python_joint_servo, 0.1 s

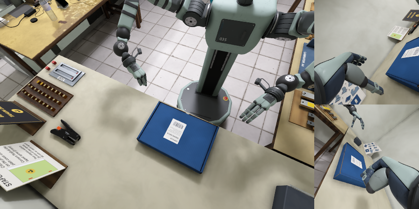R joints 165 61 -17 103 -15 -42 -89, 463 -341 971, 20 31 -93, 51 78 37, 0, tips 18 37 68, 15 39 104, 5 36 62, -8 34 56. L joints 138 24 -7 133 -64 35 -81, 502 124 1005, 57 -36 -74, -62 40 -67, 81, tips 12 10 103, 18 -90 104, 3 -90 106, -11 -90 102. Torso joints 689. Base. Camera 866 -82 1606, -43 -22 -87, -35 94 -6
right.servo_j([2.879, 1.057, -0.295, 1.789, -0.258, -0.734, -1.557])
right.gripper.move(0.000)
right.move_thumb(0.018, 0.037, 0.068)
right.move_index(0.015, 0.039, 0.104)
right.move_middle(0.005, 0.036, 0.062)
right.move_ring(-0.008, 0.034, 0.056)
left.servo_j([2.417, 0.414, -0.122, 2.327, -1.110, 0.611, -1.421])
left.gripper.move(0.081)
left.move_thumb(0.012, 0.010, 0.103)
left.move_index(0.018, -0.090, 0.104)
left.move_middle(0.003, -0.090, 0.106)
left.move_ring(-0.011, -0.090, 0.102)
torso.move(0.689)
base.move(0.000, 0.000, 0.000)

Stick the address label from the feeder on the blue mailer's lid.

right.move_index(0.014, 0.041, 0.105)
right.move_ring(-0.009, 0.034, 0.055)
left.servo_j([2.414, 0.414, -0.120, 2.328, -1.111, 0.614, -1.424])
left.move_thumb(0.012, 0.011, 0.104)
left.move_index(0.018, -0.089, 0.104)
left.move_middle(0.003, -0.090, 0.105)
